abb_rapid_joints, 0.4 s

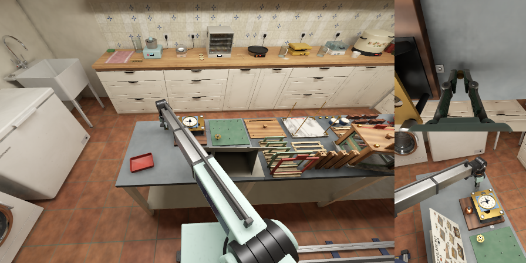R joints -25 82 216 231 0 -82 25, 864 377 46, 0 0 -100, 0 100 0, 15. Torso joints 711. Base. Head -2 48. Camera 34 167 900, 67 -3 -74, -4 -100 0
MoveAbsJ [-24.9,81.9,216.2,230.7,0.0,-82.0,24.8], vmax, fine, tool0;
g_MoveTo 14.8;
Set_torso [711.0];
Set_base [0.0,0.0,0.0];
Set_head [-2.5,47.6];

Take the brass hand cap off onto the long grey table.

MoveAbsJ [-24.9,80.1,218.4,232.8,0.0,-80.1,24.8], vmax, fine, tool0;
g_MoveTo 0.2;
